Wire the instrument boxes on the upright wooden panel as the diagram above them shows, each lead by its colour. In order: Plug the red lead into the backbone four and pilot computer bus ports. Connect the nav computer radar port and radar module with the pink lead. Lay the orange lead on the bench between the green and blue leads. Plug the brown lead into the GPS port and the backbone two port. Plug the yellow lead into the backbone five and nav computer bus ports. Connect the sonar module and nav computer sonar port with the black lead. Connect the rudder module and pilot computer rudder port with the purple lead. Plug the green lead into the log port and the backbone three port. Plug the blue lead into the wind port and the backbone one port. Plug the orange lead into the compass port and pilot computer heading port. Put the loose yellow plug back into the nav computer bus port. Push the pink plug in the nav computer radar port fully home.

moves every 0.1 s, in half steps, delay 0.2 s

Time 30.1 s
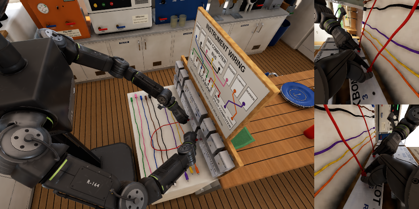C555 R550698326564575519472500596000t513531604i513550605m505538553r491536547l482535543e477633254 L541698357564576516476500597002t513471604i513451605m506462553r491464547l482465543e448637405

hold
hold
R503500503t503523489i503477489 L503496503t501477490i504522489
R507500504t503525488i503476488 L507496504t502475489i505524488
R512500503 L511498507
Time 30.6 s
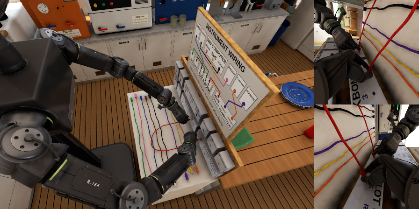C555 R550698326564575519472500596000t513531604i515549605m505538553r491536547l482535543e477633254 L541698357563576516476500597002t513471604i514450605m506462553r491464547l482465543e448637405

R516500504i504475487 L515498508t502475488
R520500503 L517500508
R521500505 L519500509
R521500505 L520500509
R524500504 L520500511
